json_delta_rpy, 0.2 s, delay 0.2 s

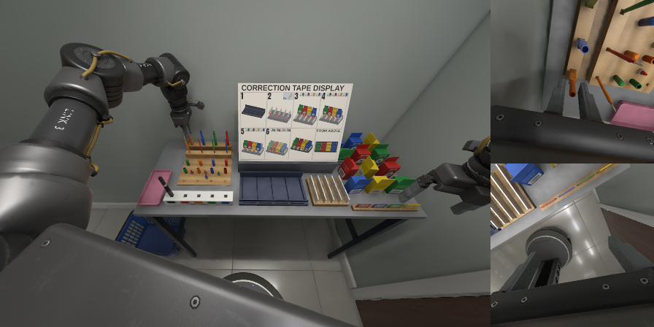R 446 -385 210, 0 0 -100, 0 -100 0, 110. L 638 444 107, 0 1 -100, -96 -26 0, 21. Camera 125 21 597, 63 18 -76, 27 -96 0

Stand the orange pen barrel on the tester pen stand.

{"left": {"position": {"x": -0.1, "y": 0.1, "z": -0.4}, "grip": 0.00}}
